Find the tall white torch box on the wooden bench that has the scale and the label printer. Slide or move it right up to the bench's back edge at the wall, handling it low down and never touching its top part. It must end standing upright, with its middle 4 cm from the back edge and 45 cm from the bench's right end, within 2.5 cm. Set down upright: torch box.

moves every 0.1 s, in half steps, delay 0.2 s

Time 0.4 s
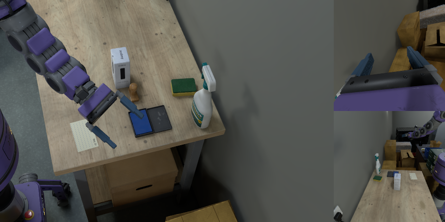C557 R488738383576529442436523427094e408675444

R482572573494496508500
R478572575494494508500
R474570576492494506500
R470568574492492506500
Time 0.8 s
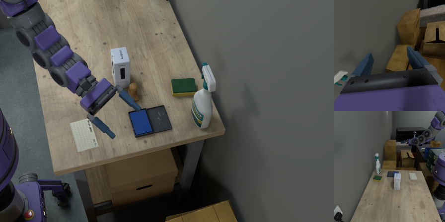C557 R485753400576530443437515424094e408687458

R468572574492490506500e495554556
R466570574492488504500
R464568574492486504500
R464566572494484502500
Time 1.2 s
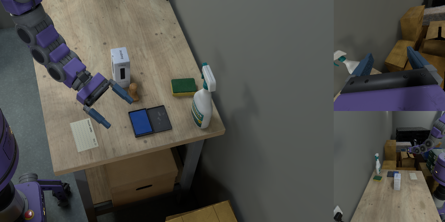C557 R479767415578529445441509420094e407696468

R460568572492482502500
R460568572492482502500
R458568571494480504500
R460566572494476502500
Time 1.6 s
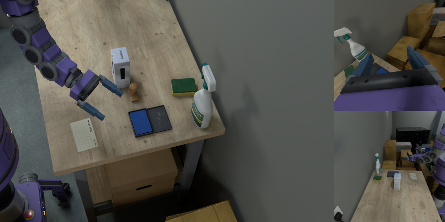C557 R470784433585527455452501412094e399716485

R460566572494472502500e444578543
R460568576494470504500e444576537
R462570576496470504500
R465570580498468506500
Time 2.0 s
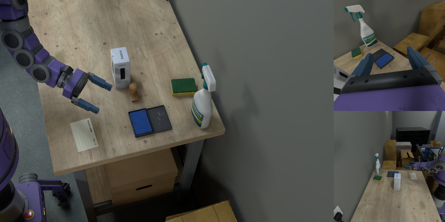C557 R463797448591527468468497405094e390728493

R469568584498464506500
R471564584500464506500
R477558587502464508500e460546502
R483548587504466508500e474530500
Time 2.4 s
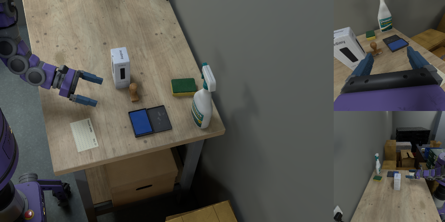C557 R455815469595530494496494400094e373748499

R487538585506468506500e488526499
R492526577508472506500
R498514560506478504500
R498504536504484502500
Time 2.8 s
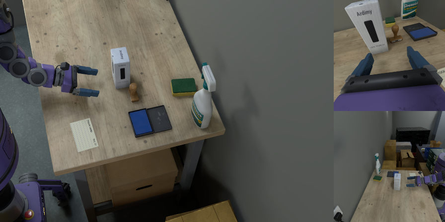C557 R452824488593534517519498402094e369754499

R499498514
hold
hold
hold
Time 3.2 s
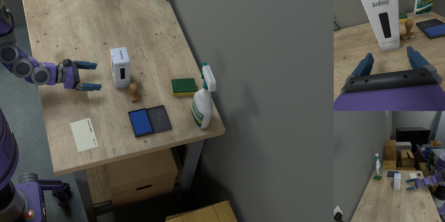C557 R452825493591534524525500403094e369755498

hold
hold
R500494494
hold
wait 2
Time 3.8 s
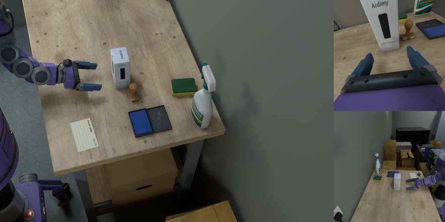C557 R452825493591534524526500403094e369755498

R514504501
R528514506
R545518509502500500500
R551516513
R557510515
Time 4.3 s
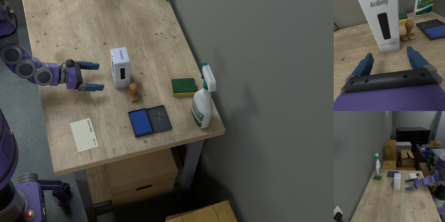C557 R456827494591534524525499403094e374755498

R557506513
R551502513
R543500510
R533498508
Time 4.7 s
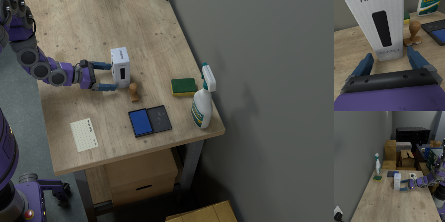C557 R469830497591534523525500403094e393754495

R522498507
R512498503
hold
hold
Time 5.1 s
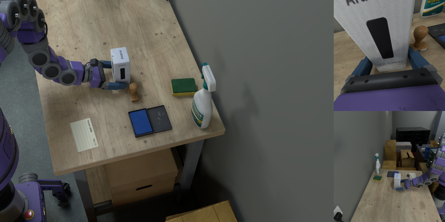C557 R476830499591534524525500403094e399754493

R498496498500500500494
hold
R498496498500500500494
R498496496500500500494
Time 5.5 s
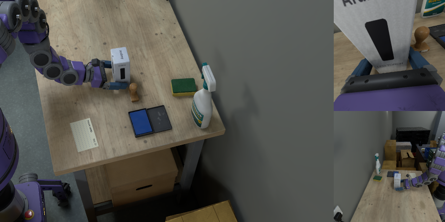C557 R476830499591534524525500403091e400754493

R498496498500500500494
R498498498500500500494
R498498498502500500494
hold
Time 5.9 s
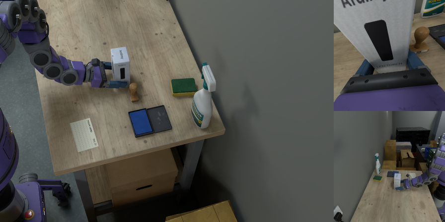C557 R476830499591534524525500403079e400753493

R498496498500500500494
R500486498
R500476496
R498472496
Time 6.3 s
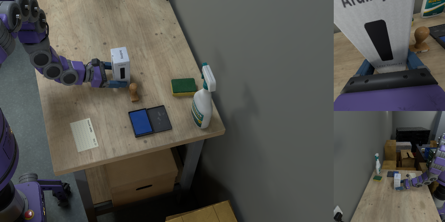C557 R476830499591534524525500403078e400753493

R498474498e498482508
R500482500
hold
hold
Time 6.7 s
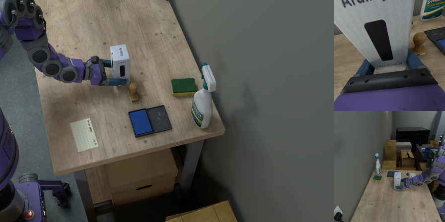C557 R476826499591534524525500403078e398750493

hold
B501504501
B505516505
B510531510
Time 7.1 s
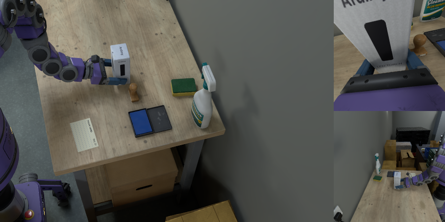C557 R476825499591534524525500403078e398749494

B513541512
B514542513
B512535511
B507520507
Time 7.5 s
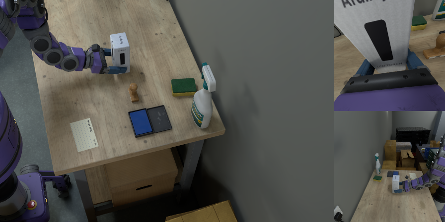C557 R474825520590534527528500404078e396749513

hold
hold
hold
hold
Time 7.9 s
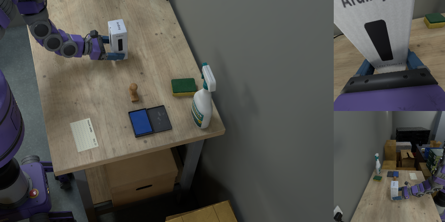C557 R472826529590534528530500405078e395749519

hold
hold
hold
hold
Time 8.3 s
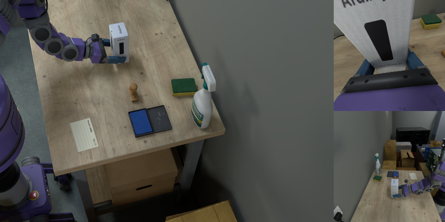C557 R473825526590534528530500405078e395749518

hold
hold
R516496502
R534496512
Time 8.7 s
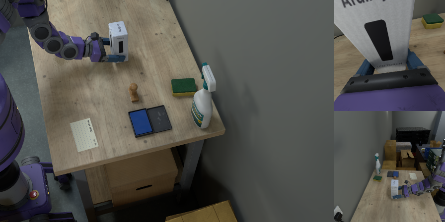C557 R473825527590534528530500405078e395749518

R550496517
R556494521
R566494523
R574494529
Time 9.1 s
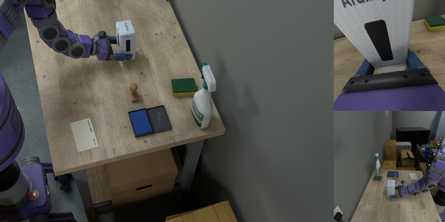C557 R482826530590534527529500404078e403749516

R582496529
R586496531
R586496531
R586492531
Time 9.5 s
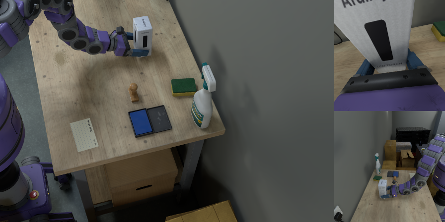C557 R499826536590534526528500404078e420749512

R584494531
R580498529502498500500
R572498525
R562502523
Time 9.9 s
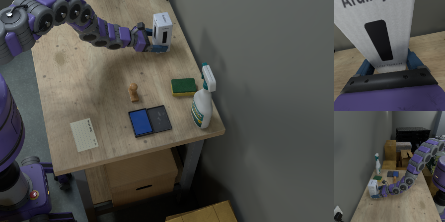C557 R521826545590534526528500404078e438755506

R550502519
R540502514
R526508508
R516510506
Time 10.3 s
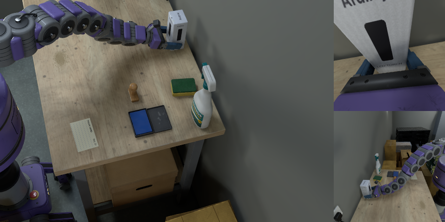C557 R533828549590535527528500404078e445763504

R506508500
R500506498
hold
hold
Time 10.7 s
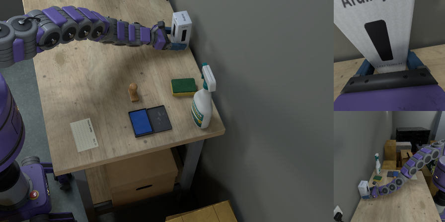C557 R536830550590534527529500404078e446767504

R500496498500500500500
hold
R498496498
hold
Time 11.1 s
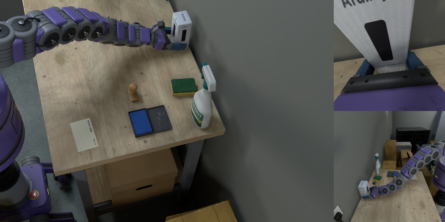C557 R536830550590534527529500404078e446767504

hold
hold
R498496496500500500516
hold
hold
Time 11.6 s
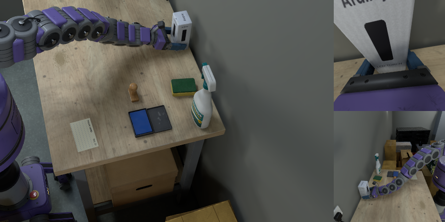C557 R536830550590534527529500404078e446767504

hold
R496498498
R482498494
R466498488
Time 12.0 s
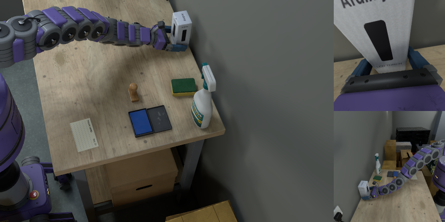C557 R536830550590534527529500404094e446767504

R452492483
R440488481502500502500
R434476479
R426474475
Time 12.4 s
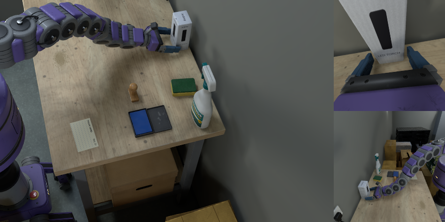C557 R526829547590534528530500404094e442761504

R428468475
R434470475
R446470481
R456476485
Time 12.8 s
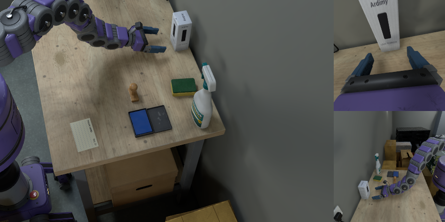C557 R510824542590534529530501405094e431750507

R476482490
hold
hold
hold
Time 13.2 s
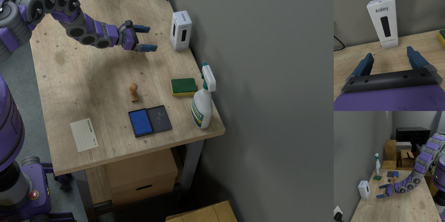C557 R504821540590534528530501405094e425746509

hold
hold
R496496500
hold
hold
